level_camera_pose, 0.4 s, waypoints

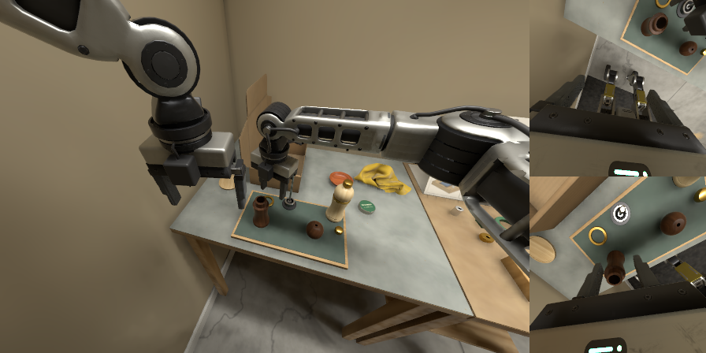R 24 368 347, 1 100 2, 80 0 -60, 54. L -101 240 204, 0 100 0, 100 0 -7, 110. Base. Camera 508, 0 67 74, 100 0 0
R506592337501600502580500440054 L475560301500600500600500493110 B500500500

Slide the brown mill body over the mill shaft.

R499582332483598487559500419054
